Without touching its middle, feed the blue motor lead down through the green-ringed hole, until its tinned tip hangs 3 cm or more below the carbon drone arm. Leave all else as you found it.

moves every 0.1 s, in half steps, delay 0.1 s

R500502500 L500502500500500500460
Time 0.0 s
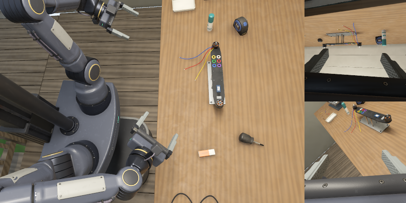C567 R487681306534549580576536446110e401613245 L458689418583550476532493594110e398609374

R506502502500498500500 L507504498504504499460
R511502506501496498500 L516506495511512497460
R520504509502494494500 L529510488518522497460
R526504512504492493500 L538512485525530495460
R532504512504490493500 L545516483529536494460
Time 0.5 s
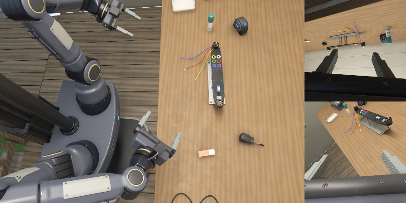C567 R490681308532547582579534449110e406613246 L463691416580552470544481588070e398609378

R535506515504488493500 L548518480534540492460
R537506516504486493500 L551520478536542492460
R539504515505486491500 L550520480538544493471
R539504515505488491500 L548522482538544493500
R537504516505488491500 L546522481537544491500
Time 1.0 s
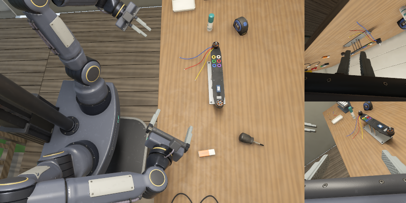C567 R500682311525542587587530460110e420616248 L476695410570559459570454555018e400610387

R537504516505488491500 L545522483537542491500
R537504516505488491500 L543522484536542492500
R537506516505488491500 L543524484538542493500
R536506513503488490500 L542526486536542492500
R538506514503486490500 L542526486536542492500
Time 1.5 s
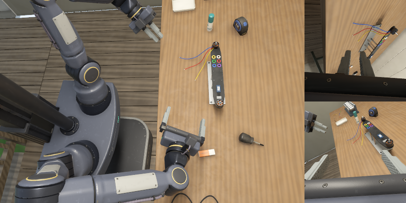C567 R509683315518536591593525471110e433621250 L487701406558568455579439507018e405612396

R537504516505486491500 L540528487538544493500
R537504516505488491500 L538528487538544491500
R538504514505488491500 L537526489537542491500
R536506513504488493500 L535526490536542492500
R536506513504488493500 L535528490538542493500
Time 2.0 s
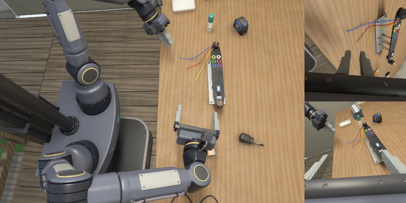C567 R519684319510532594597518484110e445628252 L497708403546579460567440457018e412614403

R535504515505488491500 L534530492538542493500
R537504516505486491500 L534530492536542492500
R537506516505486491500 L534530492536544492500
R538506514505488491500 L532530491536544492500
R536506513505488491500 L529530494538542491500
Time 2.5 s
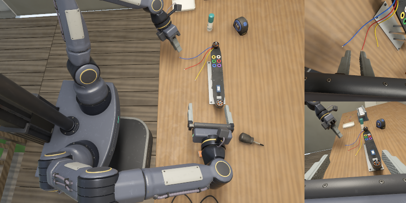C567 R528685323501527596599511496110e457638255 L506715400537588471539457418018e421618407

R536504513505488491500 L528530496538542491500
R536504513505488491500 L529532494538544493500
R536504513505488491500 L529532494536542492500
R533504515504488493500 L525528495533538494500
R529504513504490493500 L522526496530536493500
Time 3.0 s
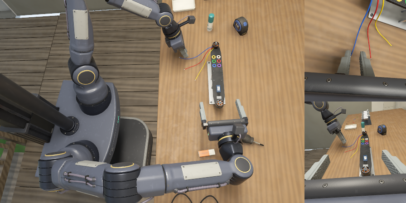C567 R537686326492524597600504508110e467652260 L513723399536593488502486401018e431620408

R522504511504492495500 L517520499523528495500
R515504507501494496500 L511516499518520497500
R510502503 L506510500511512497500
R504500501501500498500
R499500502
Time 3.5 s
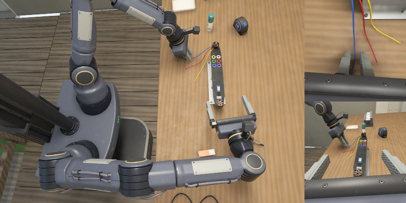C567 R541686327488523597599500512110e472660263 L516726399537593495485500401018e435622407

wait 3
L500502500
L500506500
L500510500
L500512500
L500512500
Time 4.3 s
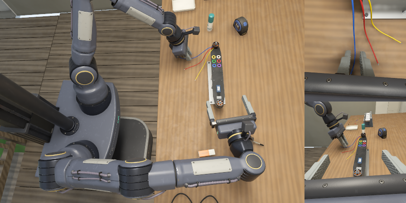C567 R541686328488523597599500512110e472660263 L516727399537593495486500401018e436622407

L500514500
L500514500
L500510500500498500500
L499508502
L499508502
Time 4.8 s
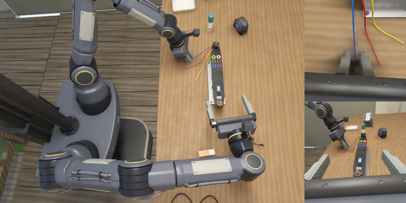C567 R541686328488523597599500512110e472660263 L517730399537593495486500401018e438623407

L497508501
L499502502
hold
hold
L498502499
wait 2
L498500499
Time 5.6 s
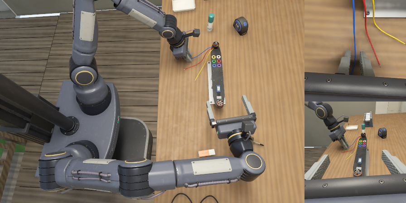C567 R541686328488523597599500512110e472660263 L517730399537593495486500401018e438623407

L498498499500500500482
hold
L499500502
hold
hold
hold
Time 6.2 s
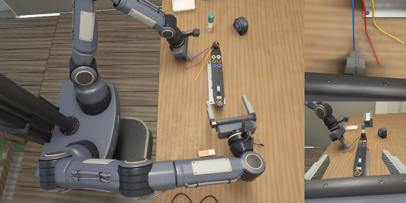C567 R541686328488523597599500512110e472660263 L516729399537593495486500401000e437623407

hold
hold
hold
hold
hold
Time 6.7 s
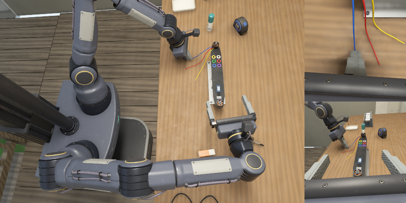C567 R541686328488523597599500512110e472660263 L517729399537593495486500401000e437623407

hold
hold
L499504502500500500510
hold
hold
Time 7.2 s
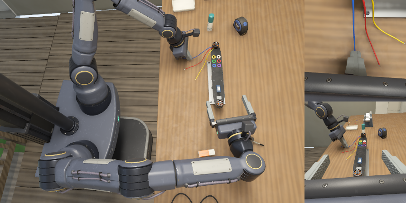C567 R541686328488523597599500512110e472660263 L517730399537593495486500401000e437623407

L498500499
hold
L498502499
L498504499500502500500
hold
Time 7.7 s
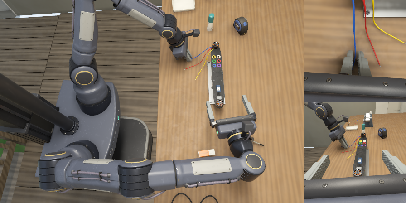C567 R541686328488523597599500512110e472660263 L516730399537593495486500401010e437623407

hold
hold
L499504502499500497500
L497504501499500496500
L500502500500500500500
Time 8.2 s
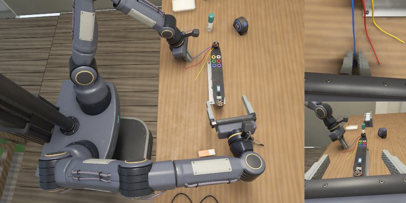C567 R541686328488523597599500512110e472660263 L516730399539592494485500401010e437623407

L500502500500500500500
L500502500500500500500
hold
hold
hold
L497502501499500497490
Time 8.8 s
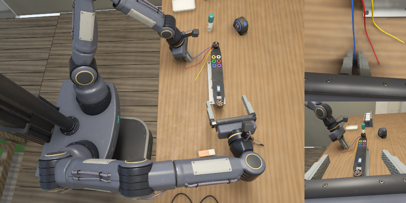C567 R541686328488523597599500512110e472660263 L516730399538592494486500401010e437623407

hold
hold
hold
hold
hold
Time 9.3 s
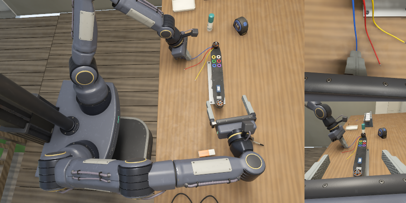C567 R541686328488523597599500512110e472660263 L516730399539592494486500401000e436623407

hold
hold
hold
hold
hold
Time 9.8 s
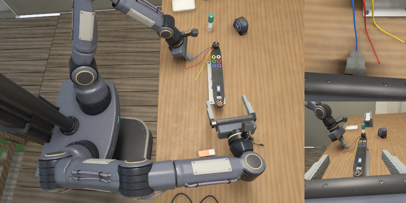C567 R541686328488523597599500512110e472660263 L516730399539592494486500401000e436623407

hold
L500502500500500500510
L500502500500500500509
hold
hold
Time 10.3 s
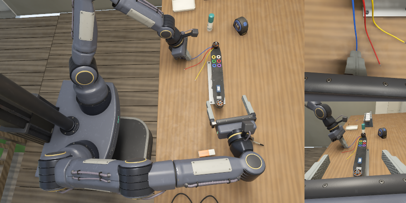C567 R541686328488523597599500512110e472660263 L516730399539592494485500401003e436623407

hold
hold
L500504500502500507500
L500506500504498522500
L502506501504498528492
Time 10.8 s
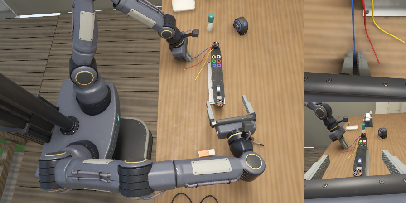C567 R541686328488523597599500512110e472660263 L516730399533594495486500401008e438623407

L502506501503500518500
hold
hold
hold
hold
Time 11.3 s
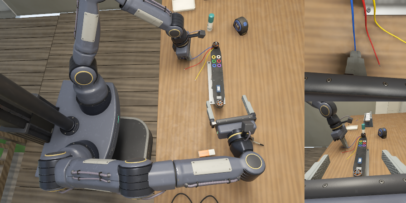C567 R541686328488523597599500512110e472660263 L516730399525597497486500401000e441624406

hold
hold
L500502500
hold
hold
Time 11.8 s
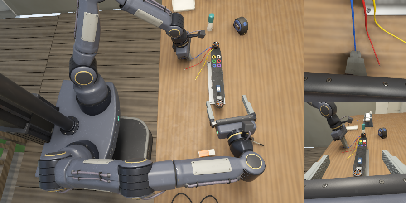C567 R541686328488523597599500512110e472660263 L516730399525597497486500401000e441624406

hold
L499502502500500500510
L499502502500500500509
hold
hold
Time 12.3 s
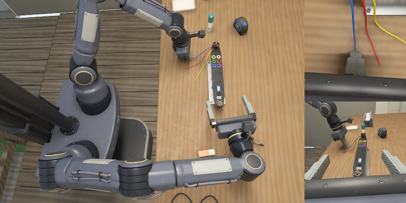C567 R541686328488523597599500512110e472660263 L516730399525597497486500401009e441624406

hold
L502502501501500504500
L503502499501500509500
L504504499
hold
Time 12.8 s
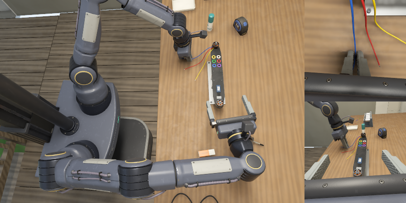C567 R541686328488523597599500512110e472660263 L517730399521598497486500401008e443625406

hold
L500504500500500500492
hold
hold
L499504502
hold
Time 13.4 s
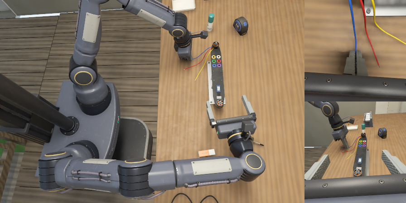C567 R541686328488523597599500512110e472660263 L517730398521598497486500401001e443625406

hold
hold
hold
L502494501500496494500
L502480501500492487500
